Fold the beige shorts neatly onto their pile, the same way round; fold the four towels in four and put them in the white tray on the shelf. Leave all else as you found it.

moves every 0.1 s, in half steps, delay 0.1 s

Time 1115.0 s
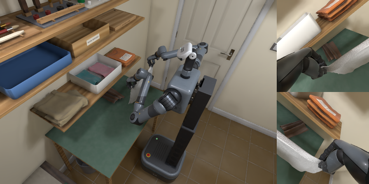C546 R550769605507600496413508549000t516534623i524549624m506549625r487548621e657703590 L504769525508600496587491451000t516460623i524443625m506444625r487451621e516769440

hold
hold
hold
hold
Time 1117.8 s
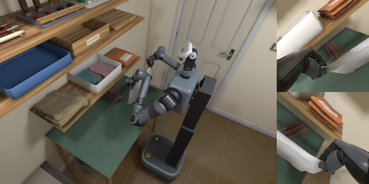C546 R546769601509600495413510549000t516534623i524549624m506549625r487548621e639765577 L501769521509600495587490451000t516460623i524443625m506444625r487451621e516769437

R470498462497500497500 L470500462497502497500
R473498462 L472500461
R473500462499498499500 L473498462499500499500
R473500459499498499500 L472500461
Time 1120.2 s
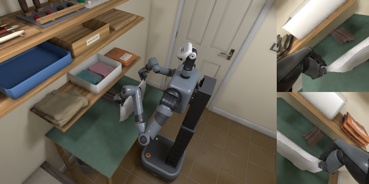C546 R529771554515598491414518549000t516534623i524549624m506549625r487548621e611769579 L483771474515598491586482451000t516460623i524443625m506444625r487451621e531770400

hold
hold
hold
hold
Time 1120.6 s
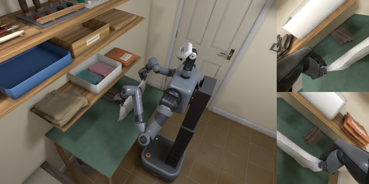C546 R529771554515598491414518549000t516534623i524549624m506549625r487548621e611769579 L483771474515598491586482451000t516460623i524443625m506444625r487451621e531770400

hold
hold
hold
hold
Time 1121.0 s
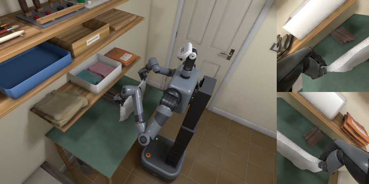C546 R529771554515598491414518549000t516534623i524549624m506549625r487548621e611769579 L483771474515598491586482451000t516460623i524443625m506444625r487451621e531770400

hold
hold
hold
hold
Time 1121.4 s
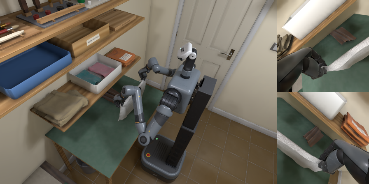C546 R529771554515598491414518549000t516534623i524549624m506549625r487548621e611769579 L483771474515598491586482451000t516460623i524443625m506444625r487451621e531770400

hold
hold
hold
hold
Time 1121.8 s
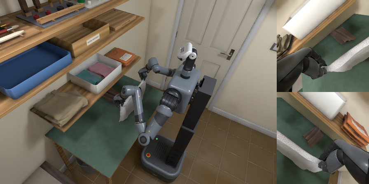C546 R529771554515598491414518549000t516534623i524549624m506549625r487548621e611769579 L483771474515598491586482451000t516460623i524443625m506444625r487451621e531770400

hold
hold
hold
hold
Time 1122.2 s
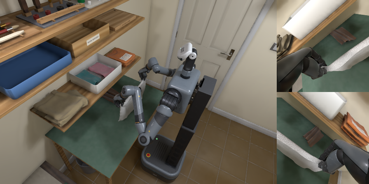C546 R529771554515598491414518549000t516534623i524549624m506549625r487548621e611769579 L483771474515598491586482451000t516460623i524443625m506444625r487451621e531770400

hold
hold
hold
hold
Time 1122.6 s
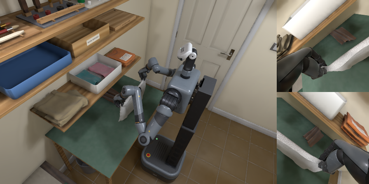C546 R529771554515598491414518549000t516534623i524549624m506549625r487548621e611769579 L483771474515598491586482451000t516460623i524443625m506444625r487451621e531770400

hold
hold
R500502500 L499502499501500501500
R496518501503498503500 L497516500503500503500
R493532504505498506500 L494532503503500506500
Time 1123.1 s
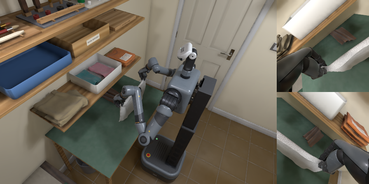C546 R529771554515598491414518549000t516534623i524549624m506549625r487548621e612769579 L483771474515599491586483451000t516460623i524443625m506444625r487451621e532770399

R484534509505500509500 L484536509505500509500
R474530516507500513500 L474530516508500512500
R468526519508500514500 L468524519508500514500
R467522520508500514500 L464522520508500514500
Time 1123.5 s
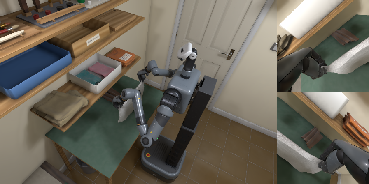C546 R525778556509599495413510549000t516534623i524549624m506549625r487548621e616769579 L479778476509599495586490451000t516460623i524443625m506444625r487451621e536771397

R465518521508500514500 L464520520508500514500r500501500
R464518520508500514500 L467516520508500514500
R467520520507500513500 L467518520509500513500
R468522519507500513500 L468522519509500513500
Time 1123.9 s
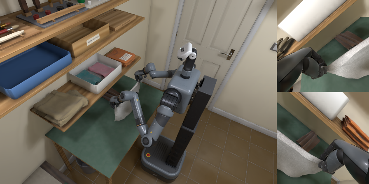C546 R517783560499600501413499549000t516534623i524549624m506549625r487548621e618768579 L472783480499600500587501451000t516460623i524443625m506444625r487451621e537771398

R470526517507500513500 L470526517508500514500
R471528516507500513500 L471528516507500513500
R473530515507500513500 L471530516508500512500
R473532515507500513500 L473532515508498512500i498522490
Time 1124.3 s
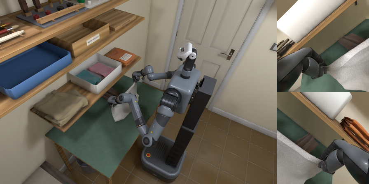C546 R510788564490599506413488549000t516534623i524549625m506549625r487548621e618769578 L464788484489599506586512451000t516460623i524443626m506444625r487452621e538773399

R475534515505500511500 L475534515507498510500
R475534515505500509500 L475534515505500509500
R475534515504500507500 L474534513504500507500
R474536513503500506500 L475536515503500506500
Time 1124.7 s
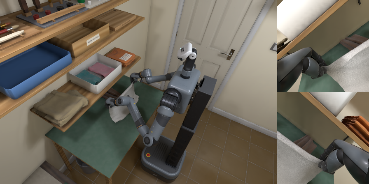C546 R504795568483598510415480548000t516534623i524549625m506549626r487548621e619770577 L458795487482598510585520452000t516459623i524443626m506444625r487452621e540775401

R478538512503500506500 L477538513503500506500
R481538512503500506500 L478538512503500506500
R483540511501500504500e494502497 L483538511504500504500
R483540511 L484538509
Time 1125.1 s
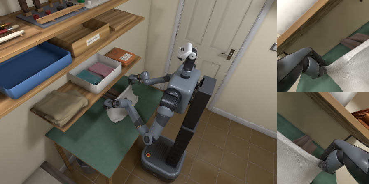C546 R499803571479597512415476548000t516534623i524549625m506549626r487548621e618772575 L453804490479597512584524452000t516459623i524442626m506444625r487452621e541777405

R484540509501500501500 L486542508t505468484
R487540507 L486540508
R493524504 L493524504
L499508501
